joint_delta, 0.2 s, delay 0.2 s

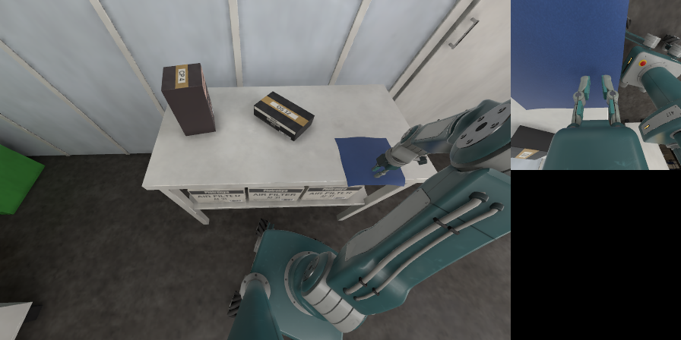R joints 20 27 111 1 42 50, 464 -157 32, 1 1 -100, -94 -33 -1, 17. Base. Camera 3 177 625, 45 17 -88, 35 -94 0

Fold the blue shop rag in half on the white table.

R557438590693394283509 B500500500
